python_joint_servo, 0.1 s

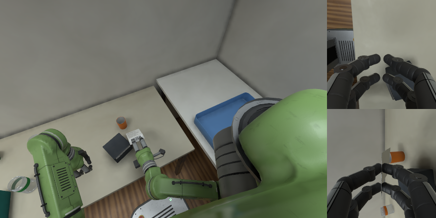R joints -57 -31 1 122 92 71 58, 410 -61 190, 95 -2 -30, -30 1 -95, 0, tips 19 -4 146, 18 7 146, -18 5 146, -18 -6 145. L joints -1 -42 85 66 126 140 -53, 410 190 191, 0 0 -100, 100 -1 0, 4, tips 19 10 147, 18 -10 147, -18 -10 147, -18 10 147. Torso joints 753. Base. Camera 95 -36 852, 52 -28 -81, -48 -88 0
right.servo_j([-0.998, -0.537, 0.011, 2.130, 1.605, 1.241, 1.005])
right.gripper.move(0.000)
right.move_thumb(0.019, -0.004, 0.146)
right.move_index(0.018, 0.007, 0.146)
right.move_middle(-0.018, 0.005, 0.146)
right.move_ring(-0.018, -0.006, 0.145)
left.servo_j([-0.023, -0.731, 1.486, 1.146, 2.200, 2.443, -0.933])
left.gripper.move(0.004)
left.move_thumb(0.019, 0.010, 0.147)
left.move_index(0.018, -0.010, 0.147)
left.move_middle(-0.018, -0.010, 0.147)
left.move_ring(-0.018, 0.010, 0.147)
torso.move(0.753)
base.move(0.000, 0.000, 0.000)

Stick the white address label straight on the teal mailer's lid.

right.servo_j([-1.004, -0.533, 0.012, 2.127, 1.602, 1.250, 1.000])
right.move_thumb(0.019, 0.008, 0.139)
right.move_index(0.018, -0.011, 0.137)
right.move_middle(-0.018, -0.012, 0.136)
right.move_ring(-0.018, 0.011, 0.136)
left.servo_j([-0.016, -0.731, 1.485, 1.146, 2.204, 2.441, -0.938])
base.move(0.000, 0.009, 0.000)
